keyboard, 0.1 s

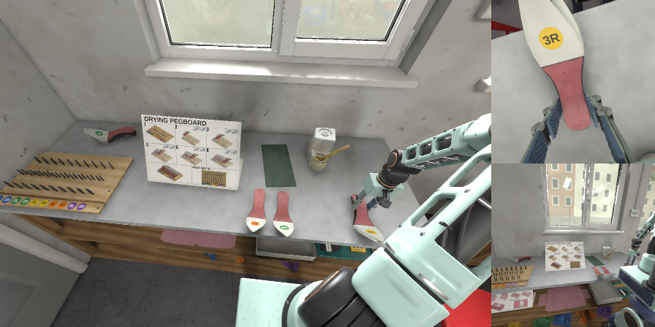R 468 717 403, 1 100 5, -99 1 11, 45. Base. Head 6 49. Camera 758, 0 75 66, 100 0 0

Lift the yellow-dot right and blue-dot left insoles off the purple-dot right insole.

> r7 x13
